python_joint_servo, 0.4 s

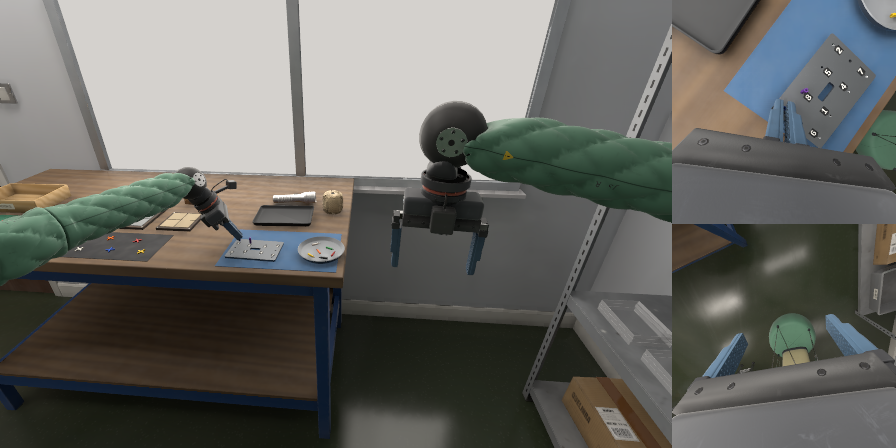R joints 96 37 -81 118 -81 98 -98, 639 -49 230, 0 0 -100, 0 -100 0, 110. L joints 80 52 -84 66 108 -66 -52, 980 485 30, 25 -43 -87, -86 -51 0, 4. Torso joints 615. Camera 154 21 550, 87 17 -47, 19 -98 0
right.servo_j([1.672, 0.637, -1.420, 2.053, -1.407, 1.718, -1.708])
right.gripper.move(0.110)
left.servo_j([1.400, 0.916, -1.458, 1.149, 1.887, -1.156, -0.907])
left.gripper.move(0.004)
torso.move(0.615)

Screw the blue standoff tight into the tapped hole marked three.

left.servo_j([1.399, 0.720, -1.387, 0.775, 1.946, -1.612, -1.740])
left.gripper.move(0.000)
